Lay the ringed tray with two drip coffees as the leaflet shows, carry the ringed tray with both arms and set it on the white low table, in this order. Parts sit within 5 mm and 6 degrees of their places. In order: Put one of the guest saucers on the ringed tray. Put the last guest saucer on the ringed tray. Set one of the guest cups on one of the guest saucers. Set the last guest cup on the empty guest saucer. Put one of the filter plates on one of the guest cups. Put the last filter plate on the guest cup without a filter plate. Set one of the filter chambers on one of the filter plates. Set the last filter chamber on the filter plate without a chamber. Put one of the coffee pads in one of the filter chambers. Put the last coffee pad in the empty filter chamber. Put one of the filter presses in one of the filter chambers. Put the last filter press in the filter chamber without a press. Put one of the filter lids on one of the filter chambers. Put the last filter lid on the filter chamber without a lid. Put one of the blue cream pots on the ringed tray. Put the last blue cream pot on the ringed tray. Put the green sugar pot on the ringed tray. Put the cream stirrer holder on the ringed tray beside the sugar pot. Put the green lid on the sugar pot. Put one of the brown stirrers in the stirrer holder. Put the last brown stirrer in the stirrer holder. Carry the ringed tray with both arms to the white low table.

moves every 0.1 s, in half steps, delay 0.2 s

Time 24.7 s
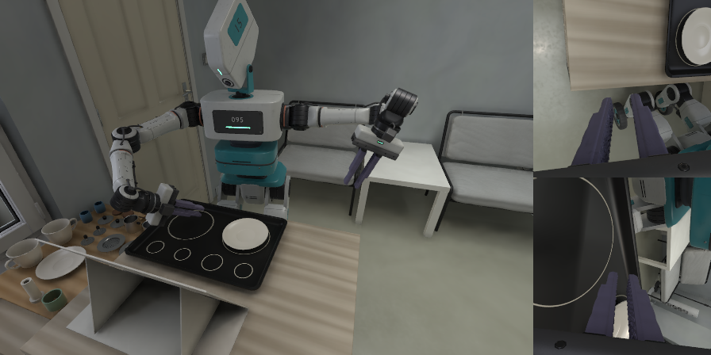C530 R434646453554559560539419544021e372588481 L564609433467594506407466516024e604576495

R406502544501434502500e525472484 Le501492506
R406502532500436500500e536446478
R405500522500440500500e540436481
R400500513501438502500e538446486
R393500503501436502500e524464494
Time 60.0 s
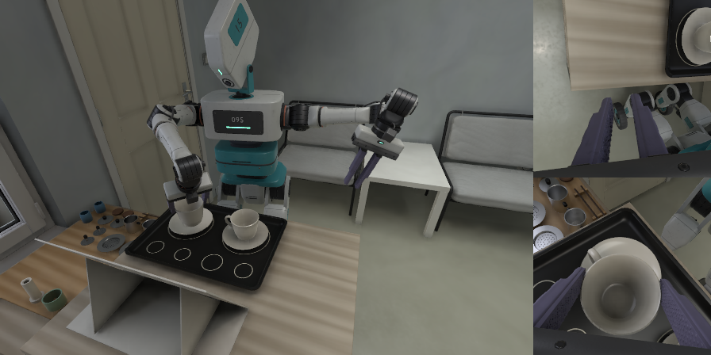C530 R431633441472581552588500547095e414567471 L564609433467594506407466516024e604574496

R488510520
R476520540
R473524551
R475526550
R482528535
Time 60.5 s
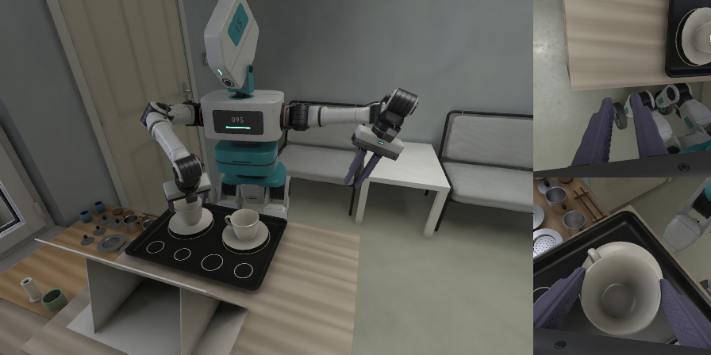C530 R427636447472581552588500547095e403563473 L564609433467594506407466516024e604574496

R490528519502500499500
R497522506
R498516501
R500508500
hold
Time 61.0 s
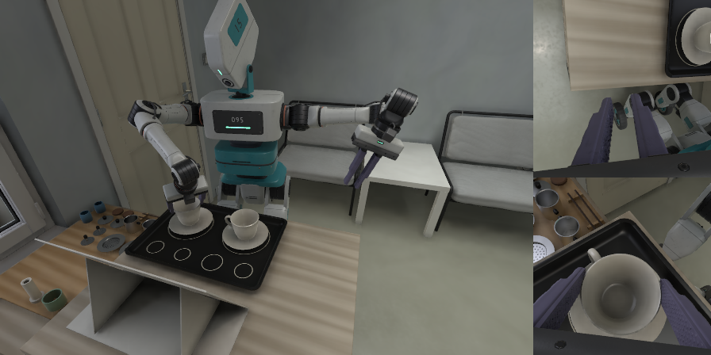C530 R424643454472581552588499547095e398565473 L564609433467594506407466516024e604574496

hold
R500500500500500500514
R500500500500500500513
hold
hold
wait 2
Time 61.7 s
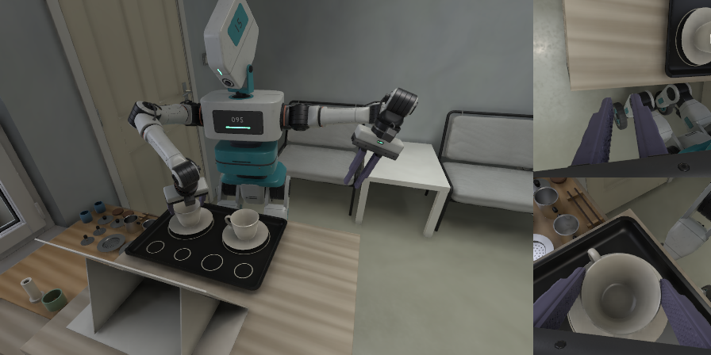C530 R424644454472581552588500547109e398565473 L564609433467594506407466516024e604574496

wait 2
R500468500
R500436500
R495422498497498499500
R483428498496494497500e486454521
R450456495492482493500
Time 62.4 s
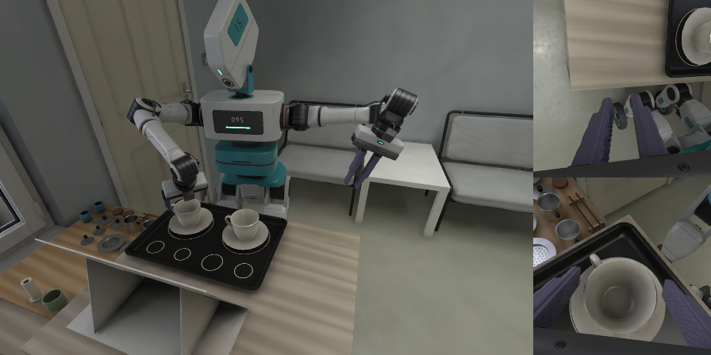C530 R424635454472581552588500548108e396559476 L564609433467594506407466516024e604574496

R417486490484468488512
R405502488481462485500
R405510488480460484500
R412520488482460483500
R419532489483462482500e415512562
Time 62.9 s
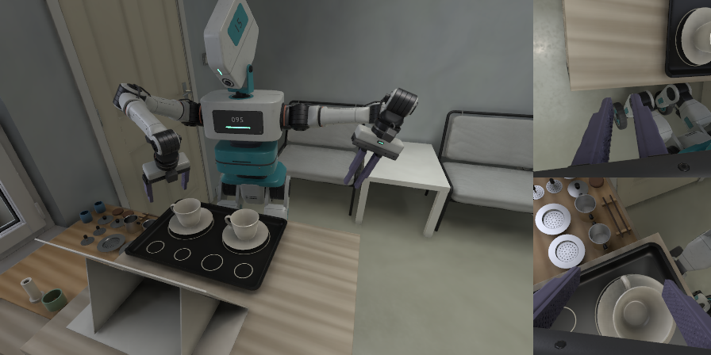C530 R405628451470590533573499568109e376551488 L564609433467594506407466516024e604574496

R428546489487462480500e421524561
R435558489488460477500e425538559
R443570492488460477500
R449580493490460478500
R452582494492462477500
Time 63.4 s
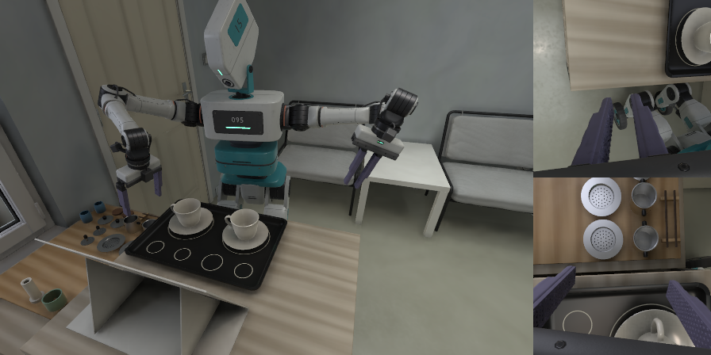C530 R385640448482598509542499591120e354560504 L564609433467594506407466516024e604575495

R452582494493462474500
R450582495495460473500
R451582497496460475500
R452580499498460476500e490542510
R456574499501464477500e499538494
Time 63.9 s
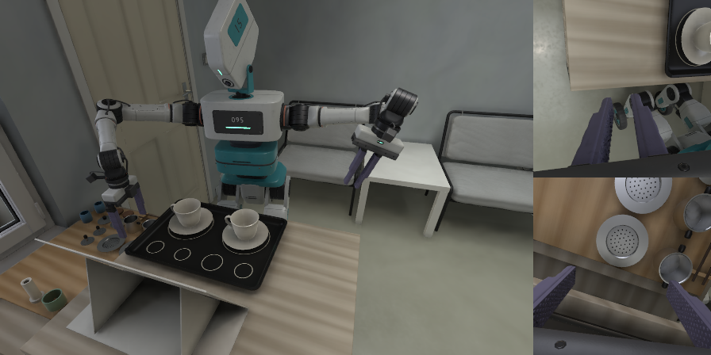C530 R371663447504600501505499600120e344576515 L564609433467594506407466516024e604575496

R474546498500478487500e501526493
R491514500498492496500e500506500
hold
hold
R500500500
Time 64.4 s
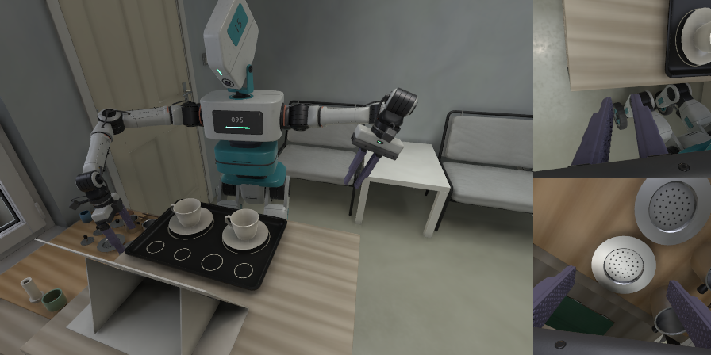C530 R363676447518598503484500599120e344581514 L564609433467594506407466516024e604575495

hold
R503516501
R508544502502498499500
R511560503
R508556502
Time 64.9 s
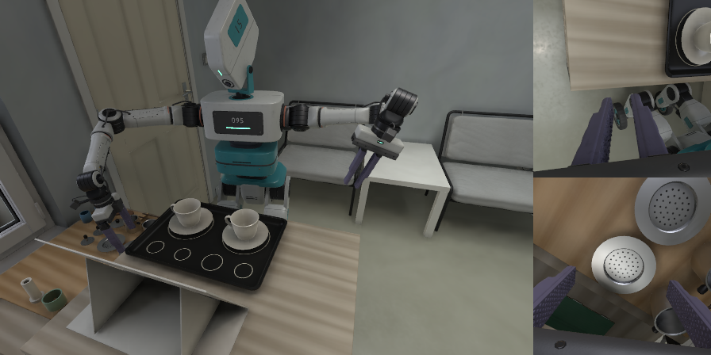C530 R364678447517598503483500599120e344583513 L564609433467594506407466516024e604575495

R504544503
R500530500
R500518500
hold
hold
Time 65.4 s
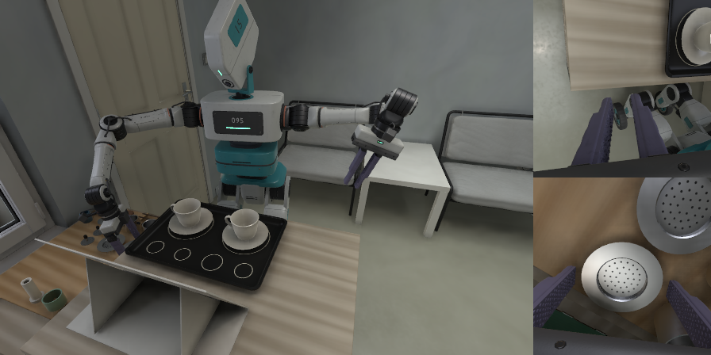C530 R365691447518598503483500599120e346587510 L564609433467594506407466516024e604575495

R500500500501500502460
R500500500501500502460
R500502500500500500460
hold
R501500502500500500460
